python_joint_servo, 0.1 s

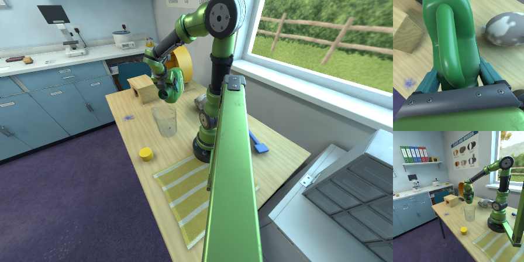R joints 53 -9 30 129 -50 59 -110, 253 -209 211, 1 -55 -83, -100 -3 0, 80. Camera -6 420 549, 12 -70 -71, -99 -17 0
arm.servo_j([0.918, -0.165, 0.528, 2.246, -0.875, 1.027, -1.914])
arm.gripper.move(0.080)

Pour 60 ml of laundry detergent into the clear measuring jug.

arm.servo_j([0.917, -0.192, 0.578, 2.273, -0.981, 1.040, -1.802])
arm.gripper.move(0.071)
